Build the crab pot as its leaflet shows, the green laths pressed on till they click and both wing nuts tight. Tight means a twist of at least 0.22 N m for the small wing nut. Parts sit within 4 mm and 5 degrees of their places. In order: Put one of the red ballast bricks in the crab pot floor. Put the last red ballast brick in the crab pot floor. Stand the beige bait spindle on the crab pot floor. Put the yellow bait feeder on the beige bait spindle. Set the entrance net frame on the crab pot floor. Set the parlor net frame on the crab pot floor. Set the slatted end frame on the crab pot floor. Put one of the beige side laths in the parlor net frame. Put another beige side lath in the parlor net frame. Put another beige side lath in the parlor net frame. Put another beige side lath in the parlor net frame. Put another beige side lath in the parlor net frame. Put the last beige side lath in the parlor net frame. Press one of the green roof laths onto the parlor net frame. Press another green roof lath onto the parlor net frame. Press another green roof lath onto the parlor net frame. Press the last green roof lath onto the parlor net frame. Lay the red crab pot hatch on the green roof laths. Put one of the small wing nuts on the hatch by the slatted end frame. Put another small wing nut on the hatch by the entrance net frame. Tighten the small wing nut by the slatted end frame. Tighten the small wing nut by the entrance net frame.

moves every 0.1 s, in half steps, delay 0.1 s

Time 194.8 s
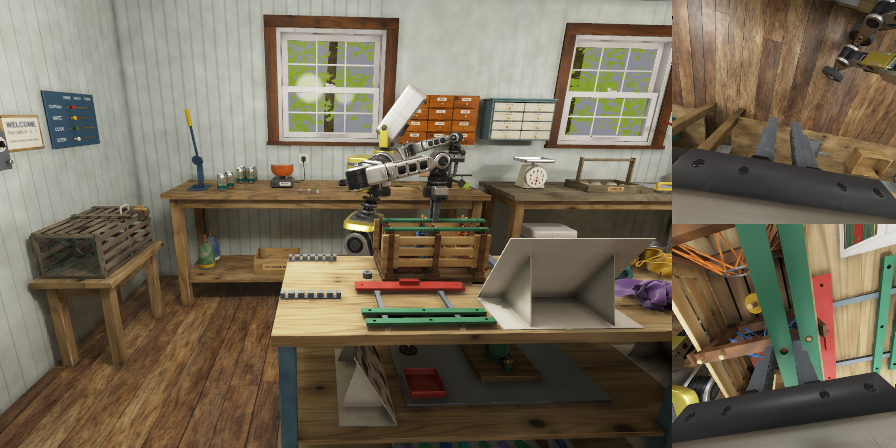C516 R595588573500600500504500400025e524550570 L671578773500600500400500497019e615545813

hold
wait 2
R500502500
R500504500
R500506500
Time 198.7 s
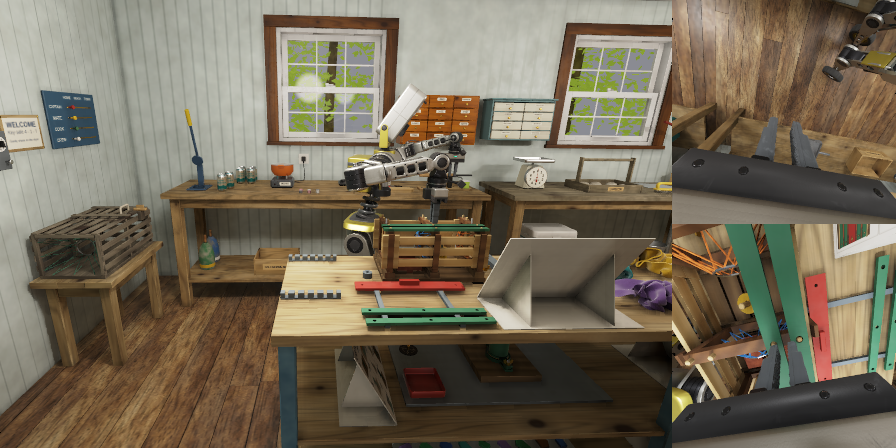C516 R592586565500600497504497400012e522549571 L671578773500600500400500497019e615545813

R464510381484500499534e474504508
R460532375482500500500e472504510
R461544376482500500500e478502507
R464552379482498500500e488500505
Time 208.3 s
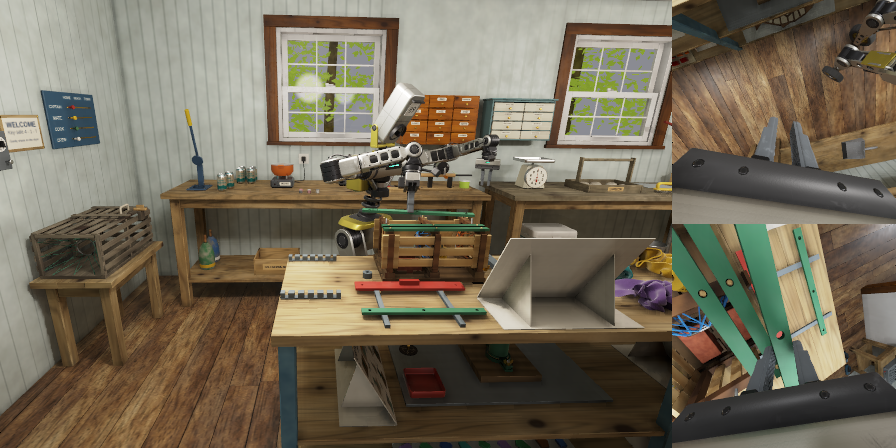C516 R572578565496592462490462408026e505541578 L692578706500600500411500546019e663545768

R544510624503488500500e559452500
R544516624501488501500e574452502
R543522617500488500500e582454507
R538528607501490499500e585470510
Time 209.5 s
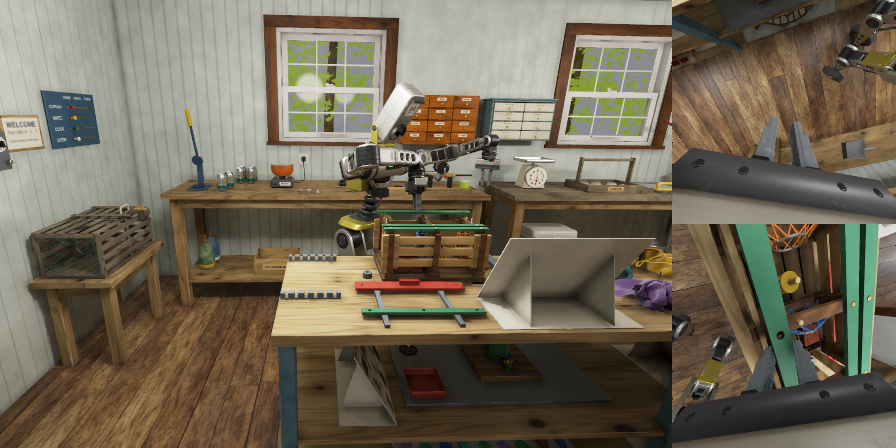C516 R587590607501593463504463407026e533532579 L692578706500600500411500546019e663545768

hold
R500502500
R501504499500498500500
R500508500
R500508500
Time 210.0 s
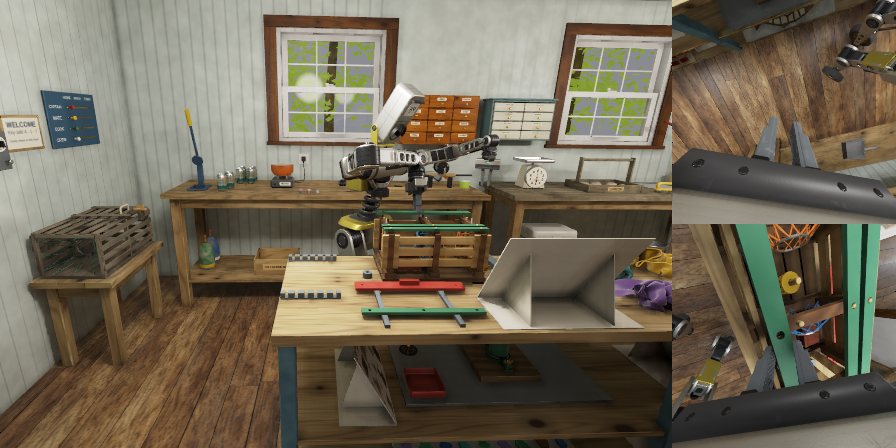C516 R587591607501593463505463407026e533532579 L692578706500600500411500546019e663545768

R500508500
R500508500
R500510500
R501508499499500499510
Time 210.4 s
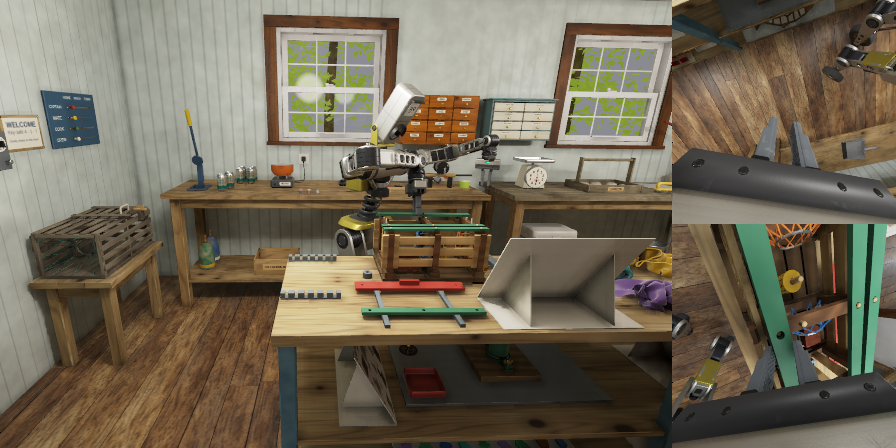C516 R587593607501593463505463407026e533533579 L692578706500600500411500546019e663545768

R500502500499500499506
hold
hold
hold
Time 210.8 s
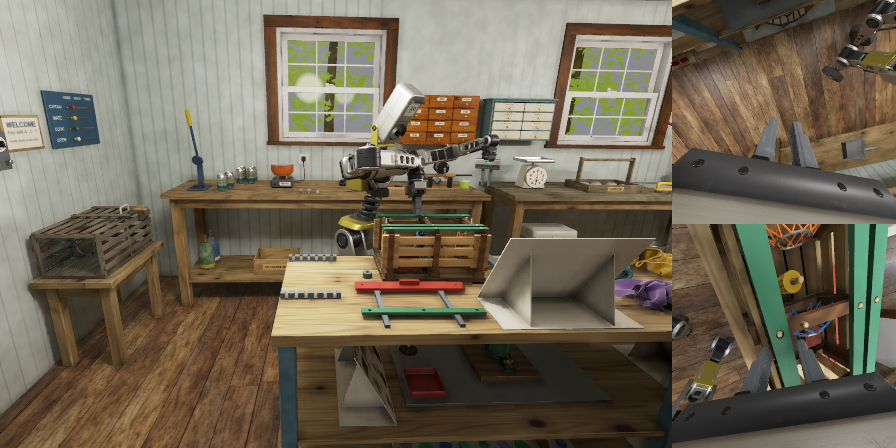C516 R587593607501593462504462407036e533533579 L692578706500600500411500546019e663545768

hold
hold
hold
R500486506
R501474511503500500500
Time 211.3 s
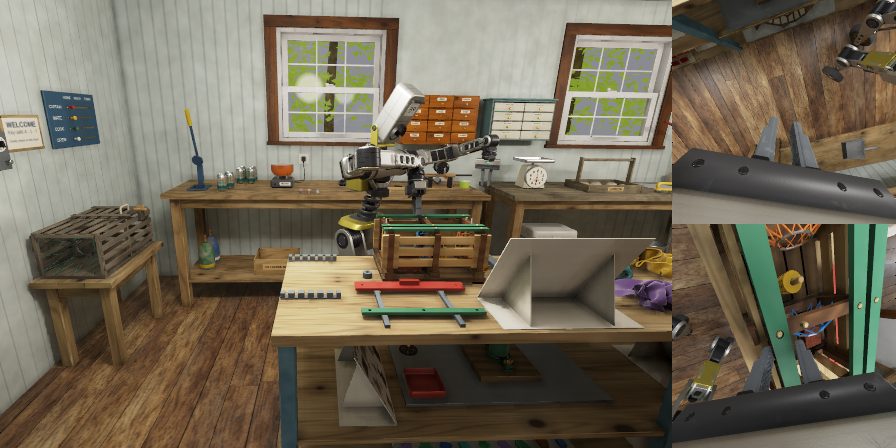C516 R587592607502593462504462407032e533533579 L692578706500600500411500546019e663545768

R505476510508500500500
R509488502516500501500
R513496498523500502500
R515500498530500503500
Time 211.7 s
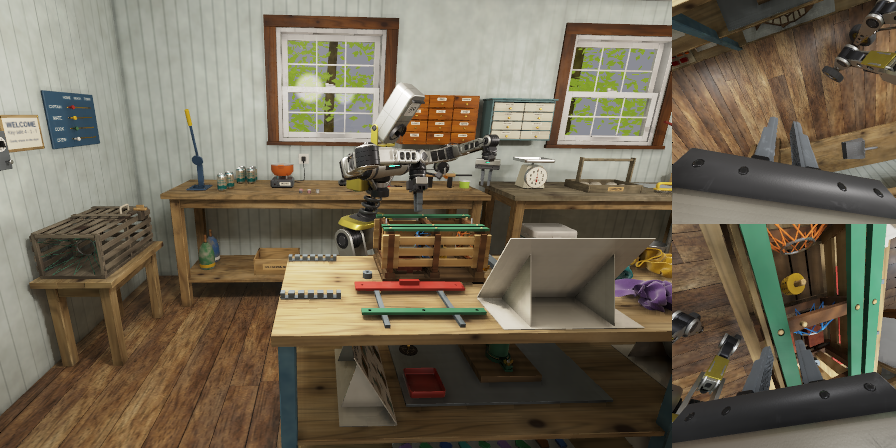C516 R588589608502596470505470405032e532532579 L692578706500600500411500546019e663545768

R518502498533500503500
R517502496531500501500
R514502496524500500500
R510500498518500500500
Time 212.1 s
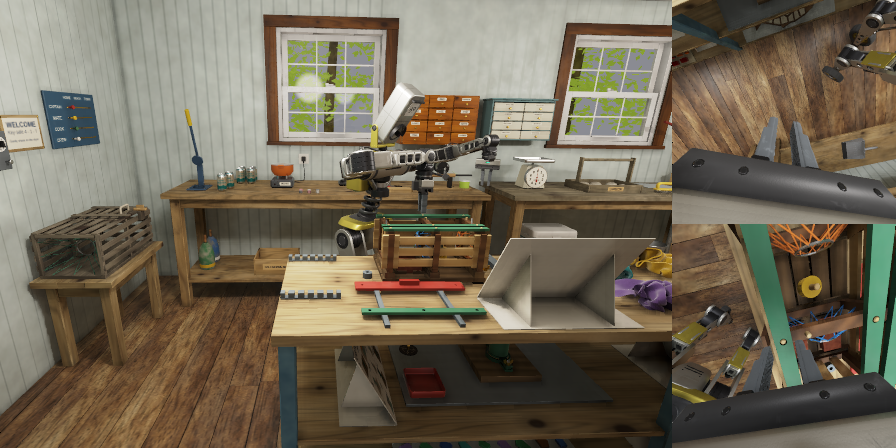C516 R592589607500600495505495400032e528537578 L692578706500600500411500546019e663545768

R506500500511500499500
R503500500
hold
R500500500500500500481
hold
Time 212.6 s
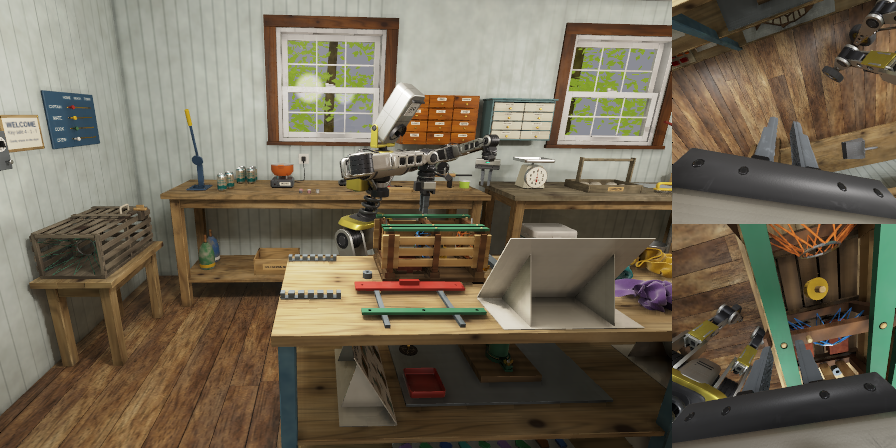C516 R593589607500600500505500400032e527538577 L692578706500600500411500546019e663545768

hold
hold
R500502500
R500508500
R500516500499500501500
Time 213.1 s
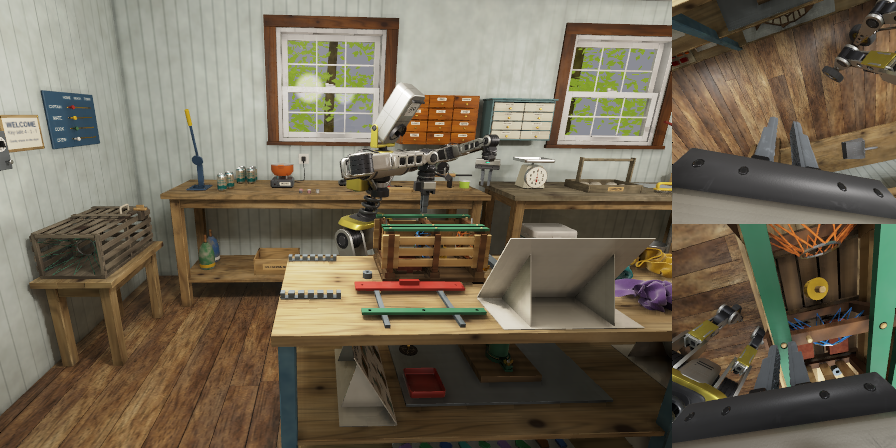C516 R593589607500600500505500400013e527538577 L692578706500600500411500546019e663545768

R500520500
R500520500
R500518500
R500526500
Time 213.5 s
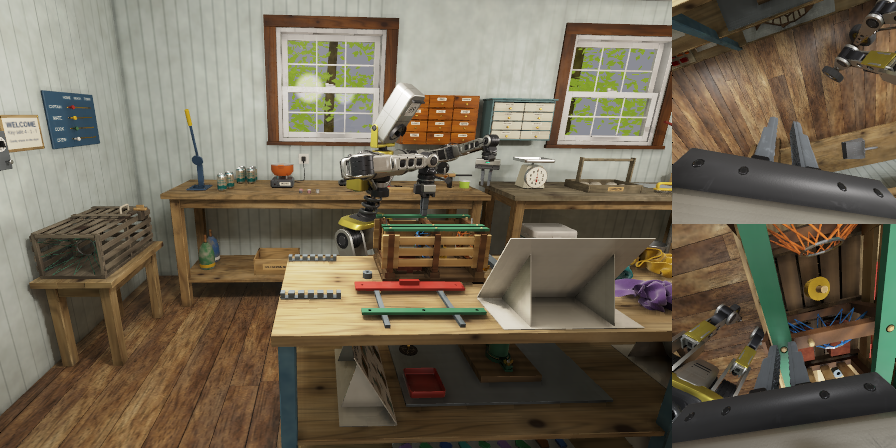C516 R593592607500600500505500400013e528540577 L692578706500600500411500546019e663545768

hold
hold
R500506500
R500486497501504501500
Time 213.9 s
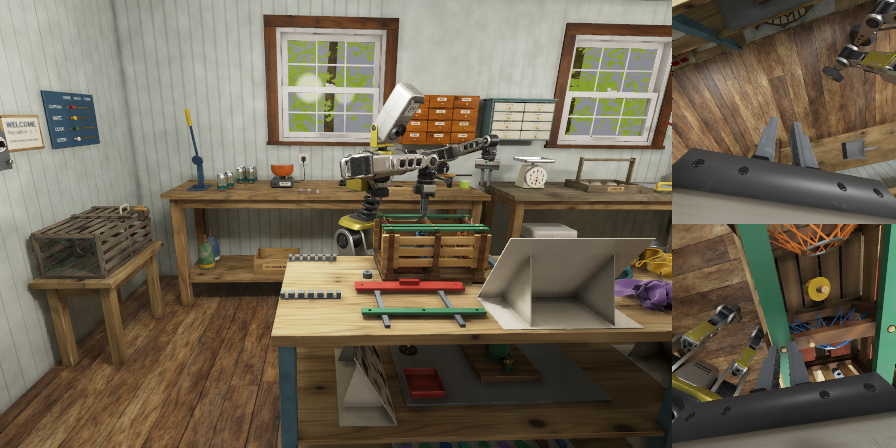C516 R593592607500600500505500400013e528540577 L692578706500600500411500546019e663545768

R499468486503516500500e487480502
R496456472506530500500
R497462459510544498500
R499472448511554497533
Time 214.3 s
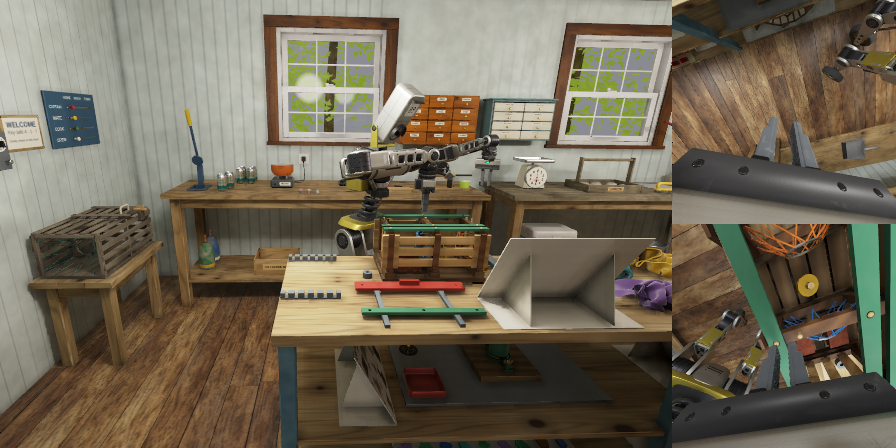C516 R593585603500600504488504401013e526537577 L692578706500600500411500546019e663545768

R497478444511558497500
R497480444512560495500
R500484443511560494500
R501488442510560492500
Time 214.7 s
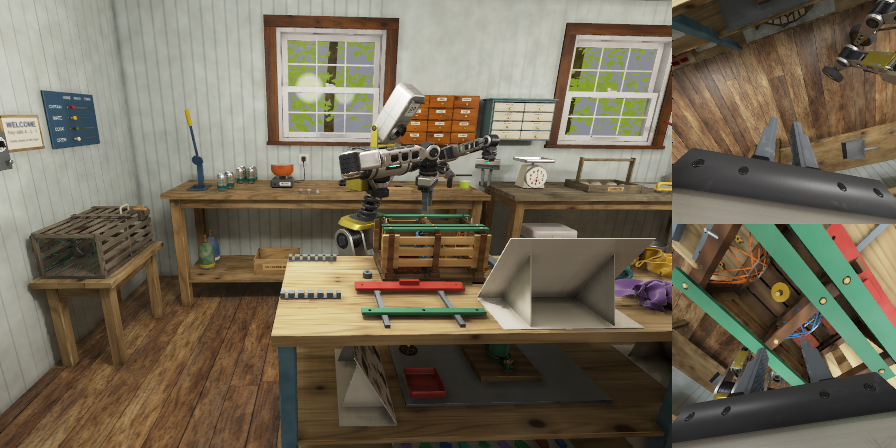C516 R592580589508599512442515420046e517538577 L692578706500600500411500546019e663545768

R500490441508560491500
R500490441509560490500
R501492439508558488500
R501496439505558488500e472498504
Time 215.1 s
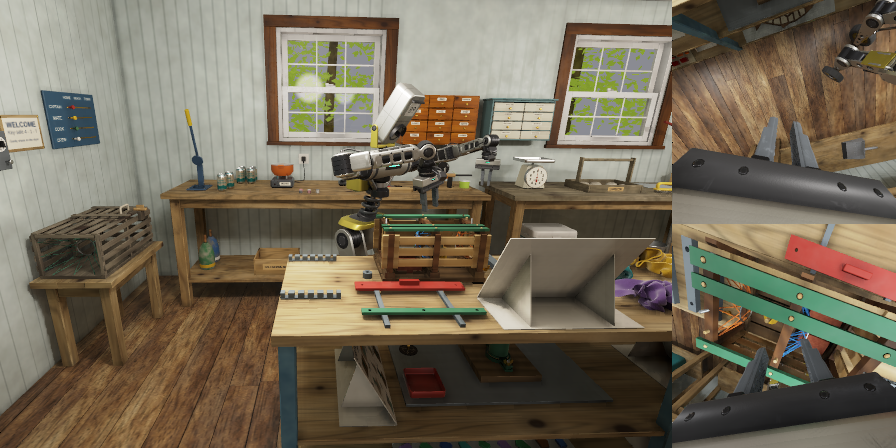C516 R592578576522597512414525455046e510539578 L692578706500600500411500546019e663545768

R501498439504560487500
R500498438501560487500
R499502442501554490500
R500506449501544490500
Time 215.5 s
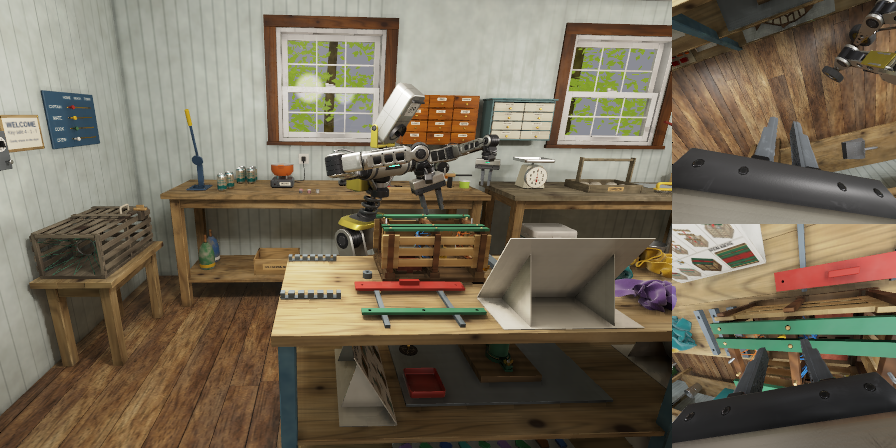C516 R592578564533594503406533492046e506539578 L692578706500600500411500546019e663545768

R500510465500532492500
R499512480498520496500
R501508490499508499500
hold
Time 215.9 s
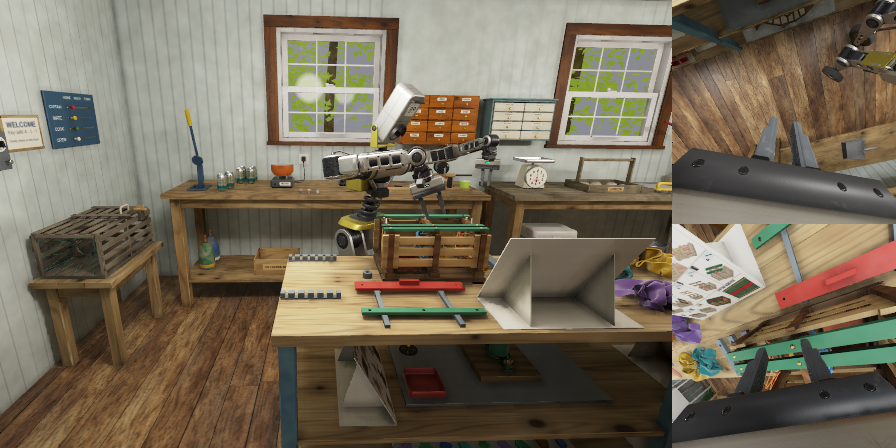C516 R592580557537593495408537512046e503541579 L692578706500600500411500546019e663545768

R500500500500500500500
hold
B500500501
B500500510
B500500525
R503500503 L500500503 B500500542
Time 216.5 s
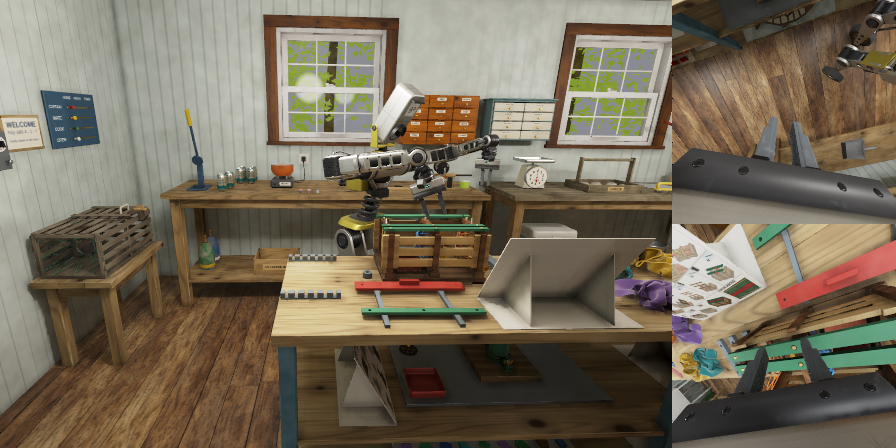C516 R595580558537593496408537510046e507541577 L692578709500600500410500544019e661545772

B500500554
L500500503 B500500562
B500500563
R500500500 B500500559
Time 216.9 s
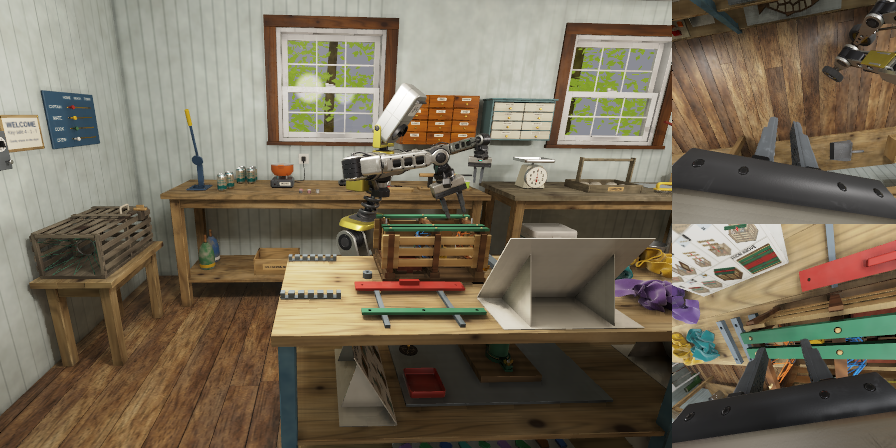C516 R615580566537593502407537497046e524541572 L689578729500600500405500530019e650545786

B500500550
B500500536
B500500518
L500500497
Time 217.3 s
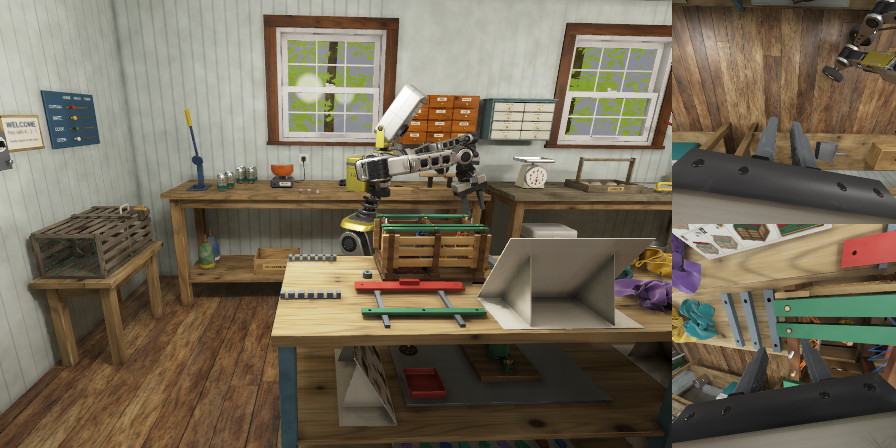C516 R635580578536593507409537482046e545541569 L682578751500600500401500515019e634545800

R497500497 L501500496
hold
hold
R500498500
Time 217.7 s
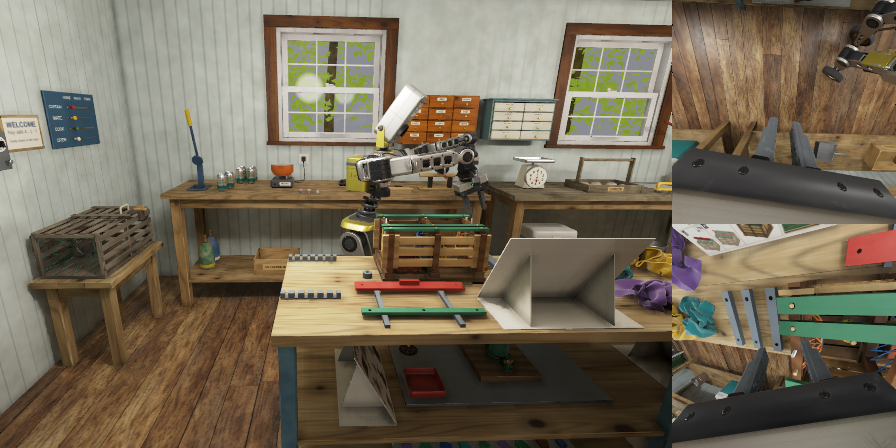C516 R635580577536593507409537482046e544541569 L682578750500600500401500515019e635545800

R498486496500502500500
R492474490500508500500
R479482473500520500500
R464500451500532500500
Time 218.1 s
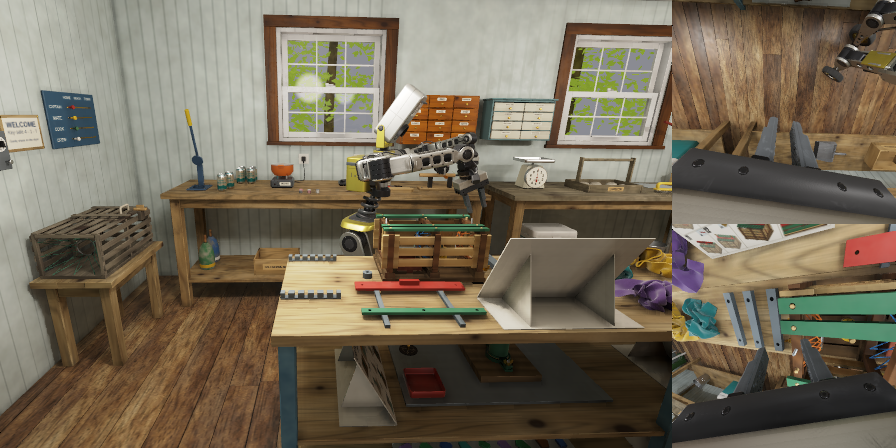C516 R634576576537593506408537486046e542540569 L682578750500600500401500515019e635545800

R456516436500542500500
R451524429500546500500
R447530428500548500500
R447534428500548500500
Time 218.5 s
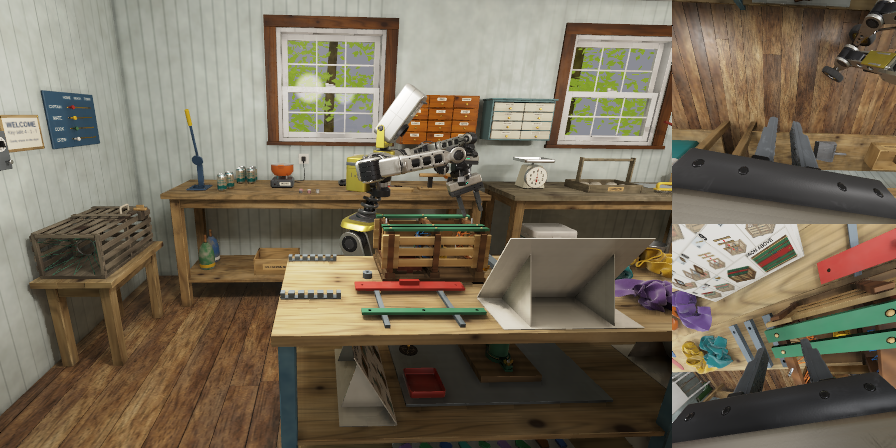C516 R625579563537593496408537512046e534543569 L682578750500600500401500515019e635545800

R447536428500548500500
R447538428499548501500
R447540430499548501500
R447540430500548500500
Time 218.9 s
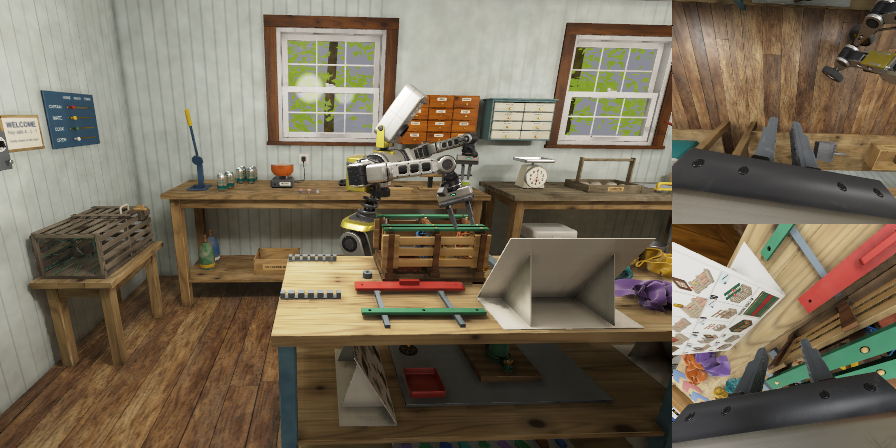C516 R613587547533593482418537544046e525546569 L682578750500600500401500515019e635545800

R445542429500548500500
R445542429500548500500
R446546432500548500500
R447548433500546500500
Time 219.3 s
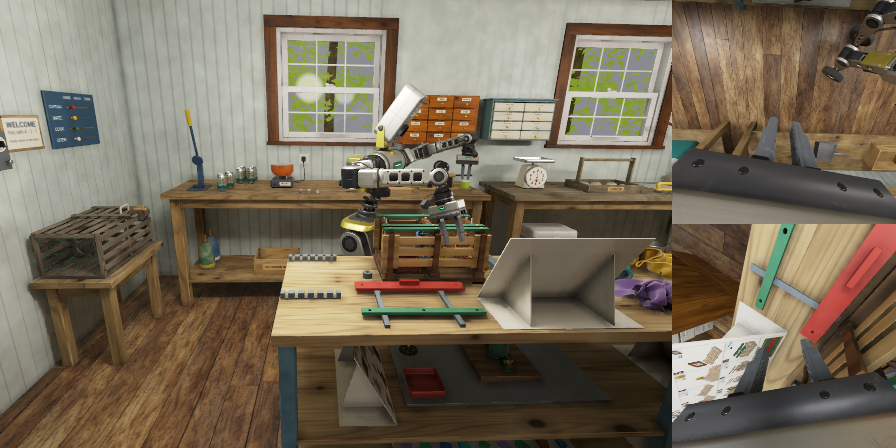C516 R601596532524593472440537571046e519549570 L682578750500600500401500515019e635545800

R447548433499546501500
R446550435499546501500e503502500
R449556437499544499500e510500498 Le497496500
R450560439499544499500
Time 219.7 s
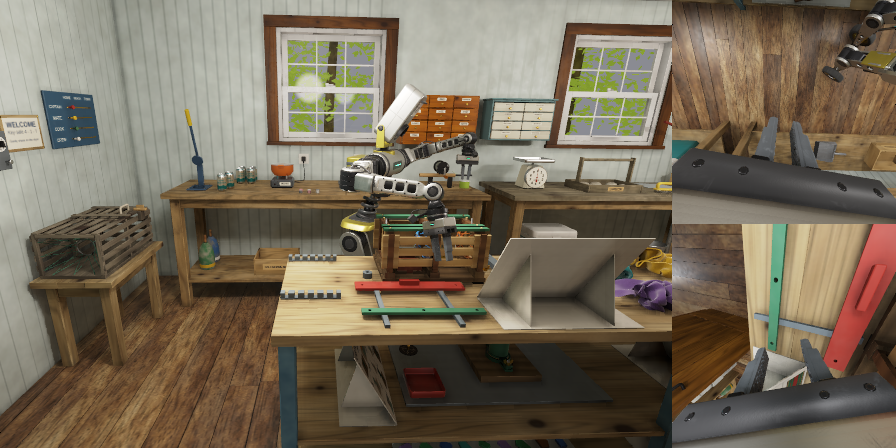C516 R589607517512593465469537588046e519551571 L682578750500600500401500515019e635545800

R456560447500538500500
R467560459499528501500
R480552477499516501500
R494538492500506500500
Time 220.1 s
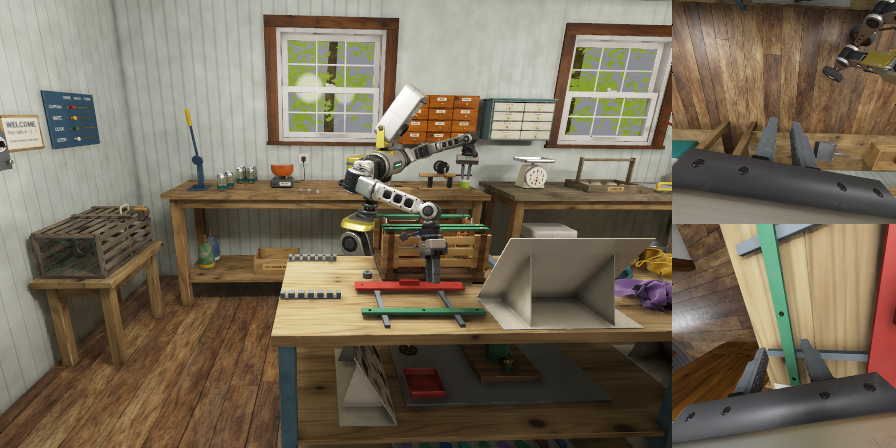C516 R579621506502593463495537593046e523552570 L682578750500600500401500515019e634544800

R499520499
hold
hold
hold
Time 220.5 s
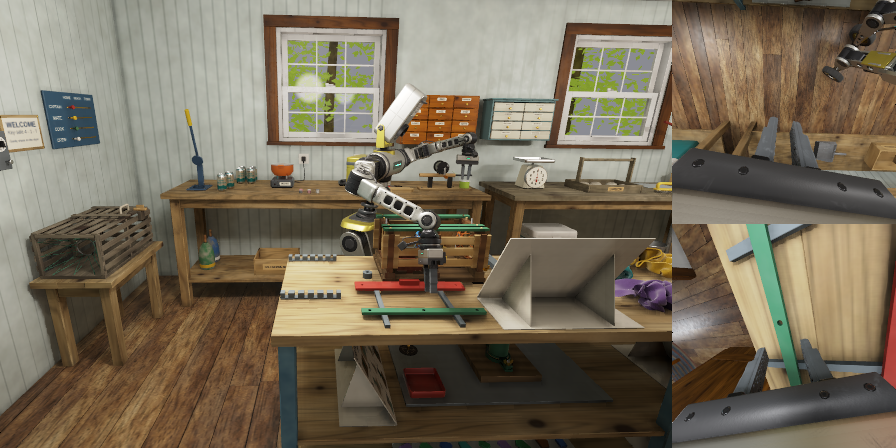C516 R578626505501593463497537593046e525554569 L682578750500600500401500515019e634544800

R503516494500500500494
R501534487
R500550482
R502554477
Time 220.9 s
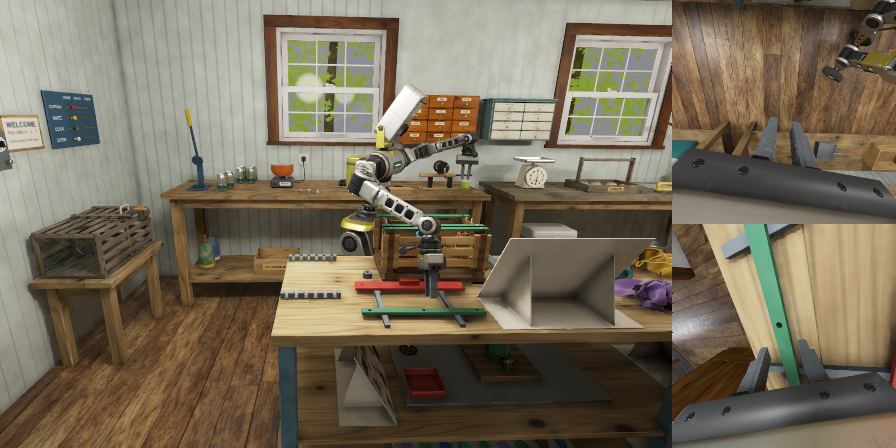C516 R578631503501593463497537593040e527555569 L682578750500600500401500515019e634544800

R500546482
R501532487
R501514493
R501504499
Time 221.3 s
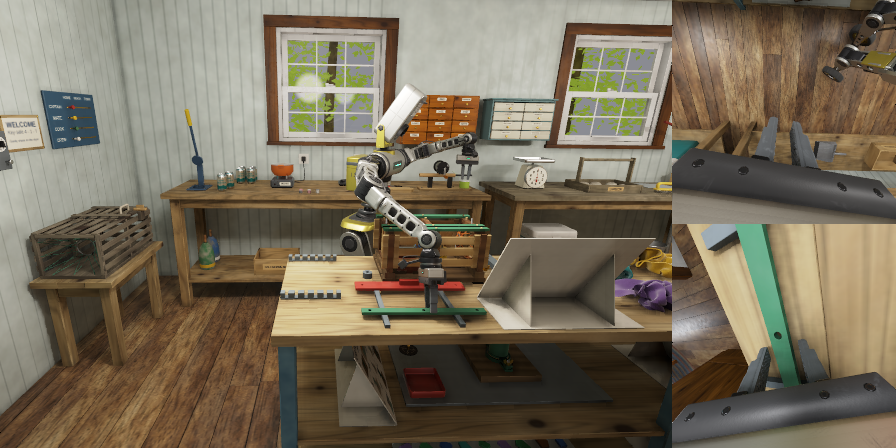C516 R578640499501593463497537593040e534559569 L682578750500600500401500515019e634544800

hold
R497500500500500500460
hold
hold
hold
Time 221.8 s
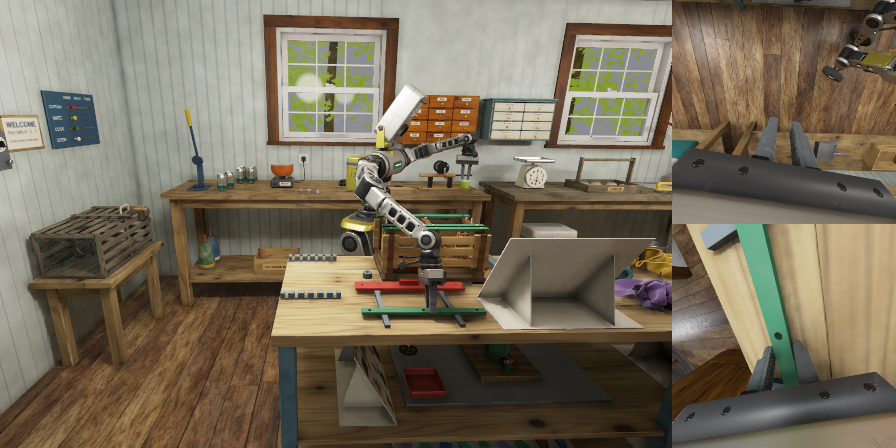C516 R578640499501593463497537593026e534560569 L682578750500600500401500515019e634544800

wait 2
R500482500
R500460500
R501430499
R501408501
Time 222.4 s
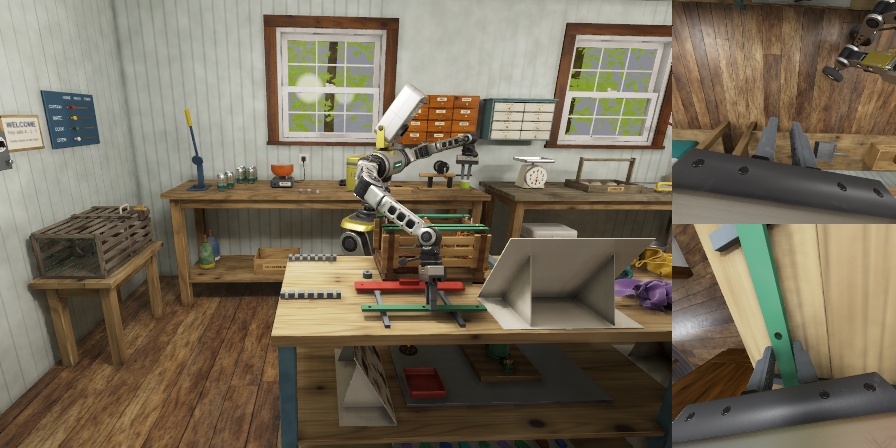C516 R578636499501593463497537593026e532558569 L682578750500600500401500515019e634544800

R503392508500494500500
R502388515500484500500
R504398528500472500500
R508412542500460500500
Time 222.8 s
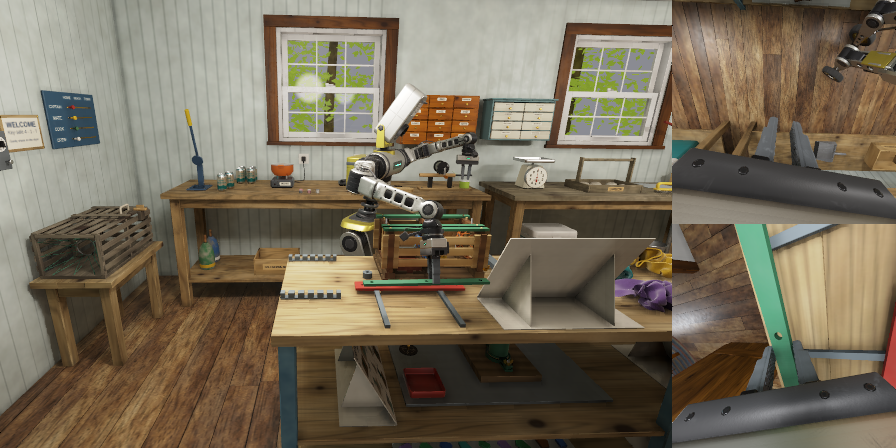C516 R579613501503593463492538592026e524552569 L682578750500600500401500515019e634544800

R510428549500452500500
R510442555501448501500
R510454558501446501500
R511460559500444500500
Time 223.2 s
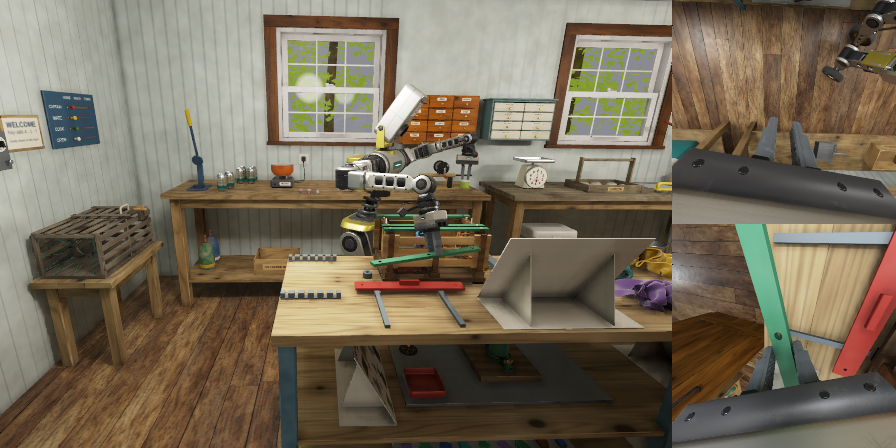C516 R581597511516593466461538584026e514550572 L682578750500600500401500515019e634544800

R512466562500444500500
R510470563503444500500
R510474563503444500500
R510478563500442500500
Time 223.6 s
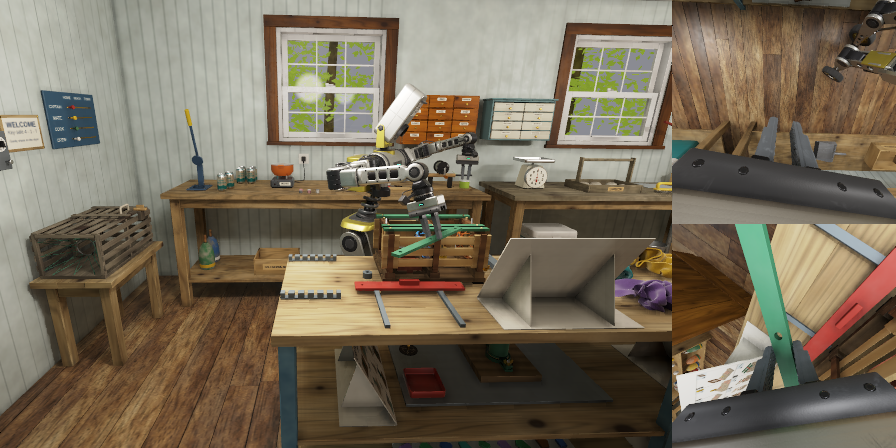C516 R583589525528593475430537560026e507551575 L682578750500600500401500515019e634544800

R507480563500442500500
R506482565500442500500
R506484565500442500500e493506505
R506488565501442501500e497506503
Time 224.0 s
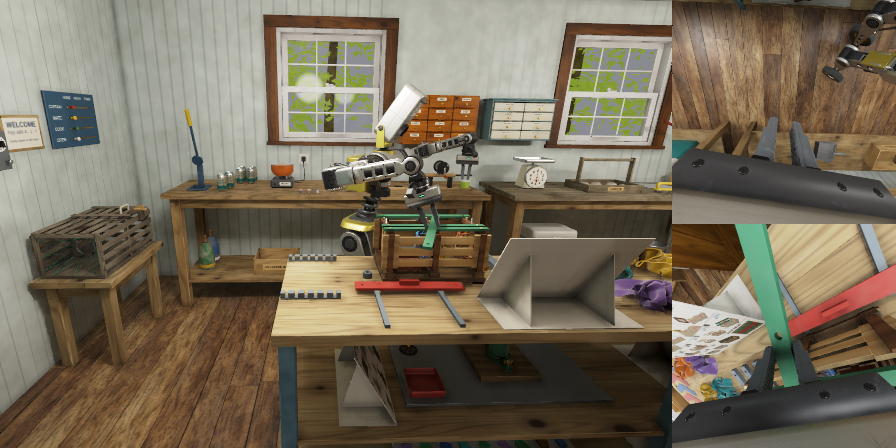C516 R585584539536593490410538524026e503551577 L682578750500600500401500515019e634544800

R507490563503442500500e500502500
R506490565501442499500e503500500
R505492566500442500500
R503494565500442500500
